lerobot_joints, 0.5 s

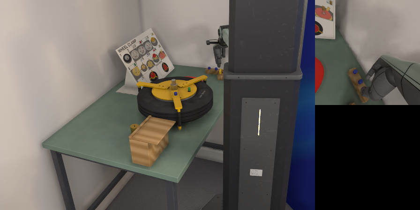R joints -15 25 64 -2 -53 3, 722 191 815, 0 0 -100, 97 23 0, 14, tips 19 33 149, 20 79 150, 8 52 89, -13 48 79. Torso joints 723. Base. Camera -1329 93 1647, 86 21 -47, 19 -98 -8
{"j1.pos": -15.3, "j2.pos": 25.0, "j3.pos": 64.5, "j4.pos": -1.6, "j5.pos": -52.7, "j6.pos": 2.7, "grip.pos": 12, "thumb_x.pos": 19.1, "thumb_y.pos": 32.7, "thumb_z.pos": 148.8, "index_x.pos": 20.3, "index_y.pos": 79.5, "index_z.pos": 150.3, "middle_x.pos": 7.8, "middle_y.pos": 52.2, "middle_z.pos": 89.4, "ring_x.pos": -13.3, "ring_y.pos": 48.1, "ring_z.pos": 79.5, "t1.pos": 723.3, "forward.pos": 0.0, "left.pos": 0.0, "turn_left.pos": 0.0}

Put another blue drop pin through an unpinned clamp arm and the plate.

{"j1.pos": -15.9, "j2.pos": 26.9, "j3.pos": 59.3, "j4.pos": -2.2, "j5.pos": -49.4, "j6.pos": 3.7, "grip.pos": 12, "thumb_x.pos": 19.3, "thumb_y.pos": 32.6, "thumb_z.pos": 148.7, "index_x.pos": 20.1, "index_y.pos": 79.2, "index_z.pos": 150.2, "middle_x.pos": 7.7, "middle_y.pos": 52.3, "middle_z.pos": 89.6, "ring_x.pos": -13.4, "ring_y.pos": 48.1, "ring_z.pos": 79.6, "t1.pos": 723.3, "forward.pos": 0.1, "left.pos": 0.0, "turn_left.pos": 0.0}
